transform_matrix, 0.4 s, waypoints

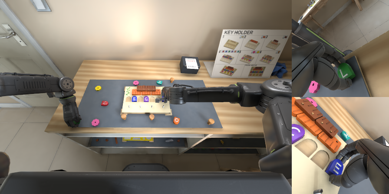R 500 -109 38, 5 0 -100, 100 5 5, 34, tips 13 17 104, 20 64 105, 6 64 105, -9 36 47, -18 35 43. L 364 368 24, 0 0 -100, 98 20 0, 33, tips 12 -16 105, 20 -61 106, 5 -61 106, -8 -34 56, -18 -33 50. Base. Head 0 54. Camera 127 1 566, 59 0 -81, 0 -100 0
right matrix: -0.055 0.997 0.051 0.500 0.999 0.054 0.002 -0.109 -0.001 0.051 -0.999 0.038; gripper: 0.034; thumb: 0.013 0.017 0.104; index: 0.020 0.064 0.105; middle: 0.006 0.064 0.105; ring: -0.009 0.036 0.047; little: -0.018 0.035 0.043
left matrix: -0.203 0.979 0.000 0.364 0.979 0.203 0.004 0.368 0.004 0.001 -1.000 0.024; gripper: 0.033; thumb: 0.012 -0.016 0.105; index: 0.020 -0.061 0.106; middle: 0.005 -0.061 0.106; ring: -0.008 -0.034 0.056; little: -0.018 -0.033 0.050
base: 0.000 0.000 0.000
head: 0.001 0.941

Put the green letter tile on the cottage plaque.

right matrix: -0.043 0.998 0.053 0.500 0.999 0.043 0.001 -0.109 -0.001 0.053 -0.999 0.038; gripper: 0.047; thumb: 0.013 0.009 0.104; index: 0.020 0.069 0.105; middle: 0.006 0.069 0.105; ring: -0.009 0.034 0.050; little: -0.017 0.033 0.045
left matrix: -0.216 0.976 0.000 0.365 0.976 0.216 -0.004 0.367 -0.004 -0.001 -1.000 0.030; gripper: 0.016; thumb: 0.014 -0.038 0.099; index: 0.019 -0.052 0.103; middle: 0.005 -0.052 0.101; ring: -0.008 -0.034 0.052; little: -0.017 -0.033 0.048
head: 0.005 0.940
